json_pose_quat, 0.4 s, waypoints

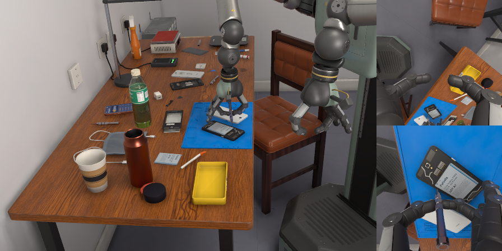R 464 -162 60, -2 -4 -100, 90 -45 0, 5, tips 0 -13 129, 23 81 144, 0 10 131, -23 81 144. L 473 287 217, 18 1 -98, 98 -2 18, 26, tips 0 23 129, 23 -102 129, 0 -21 131, -23 -102 129. Base. Camera 1066 996 770, -30 -81 -49, -92 39 -8
{"right": {"position": [0.464, -0.162, 0.060], "rotation": [0.012, 0.850, 0.526, -0.022], "gripper": 0.005, "thumb": [0.000, -0.013, 0.129], "index": [0.023, 0.081, 0.144], "middle": [0.000, 0.010, 0.131], "ring": [-0.023, 0.081, 0.144]}, "left": {"position": [0.473, 0.287, 0.217], "rotation": [0.062, 0.711, 0.698, 0.069], "gripper": 0.026, "thumb": [0.000, 0.023, 0.129], "index": [0.023, -0.102, 0.129], "middle": [0.000, -0.021, 0.131], "ring": [-0.023, -0.102, 0.129]}, "base": [0.000, 0.000, 0.000]}

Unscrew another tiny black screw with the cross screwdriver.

{"right": {"position": [0.464, -0.163, 0.067], "rotation": [0.009, 0.902, 0.430, -0.024], "gripper": 0.000, "thumb": [0.000, 0.008, 0.112], "index": [0.023, 0.082, 0.144], "middle": [0.000, -0.024, 0.099], "ring": [-0.023, 0.082, 0.144]}, "left": {"gripper": 0.027, "thumb": [0.000, 0.024, 0.129]}}
